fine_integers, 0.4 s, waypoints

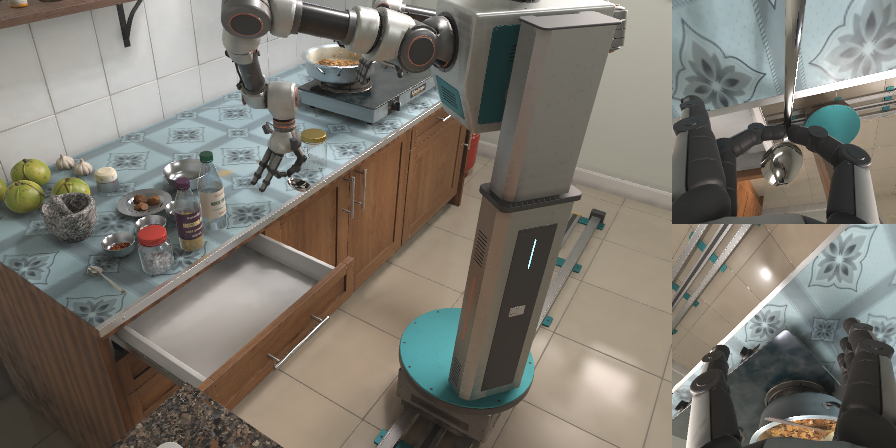R 644 90 976, 0 0 -100, 0 100 0, 126, tips 0 -75 145, 23 74 147, 0 74 147, -23 74 147. L 267 516 850, 0 0 -100, 33 -95 0, 1, tips 0 13 129, 23 -92 138, 0 -6 130, -23 -92 138. Base. Camera -1071 812 1608, 79 -26 -56, -31 -95 1
64382,9034,97573,-16,-31404,-9,12610,0,-7532,14508,2303,7365,14673,0,7365,14673,-2303,7365,14673,26669,51626,85046,30969,5200,52,142,0,1276,12856,2303,-9215,13784,0,-635,12972,-2303,-9214,13785,0,0,0

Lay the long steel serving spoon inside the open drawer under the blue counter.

64370,9061,97585,-16,-31412,4,12610,0,-7528,14510,2303,7360,14675,0,7360,14675,-2303,7360,14675,12733,56098,82790,31396,-932,-63,0,0,1003,12700,2303,-9452,13659,0,-341,12807,-2303,-9451,13660,-5,4,1
